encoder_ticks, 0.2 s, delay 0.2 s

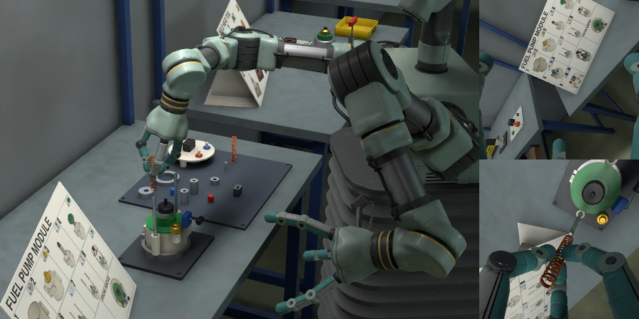R joints 95 12 -84 78 -137 109 62, 613 -12 243, 29 3 -96, -82 53 -24, 9, tips 0 -13 145, 10 6 145, -12 7 146. L joints 136 25 108 117 40 133 36, 387 481 331, 82 -43 -37, -56 -72 -41, 142, tips 0 82 147, 71 -41 147, -71 -41 147. Torso joints 379. Base. Camera 575 1543 1062, -9 -89 -46, -100 9 2
3130,2180,1093,2933,494,3285,2757,9,0,-13,145,10,6,145,-12,7,146,3592,2337,3274,3380,2499,3560,2455,142,0,82,147,71,-41,147,-71,-41,147,379,0,0,2048

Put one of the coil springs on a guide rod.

3105,2188,1087,2959,472,3264,2786,0,0,-5,142,-2,2,139,0,-1,138,3592,2337,3274,3380,2499,3560,2455,142,0,82,147,71,-41,147,-71,-41,147,379,0,0,2048
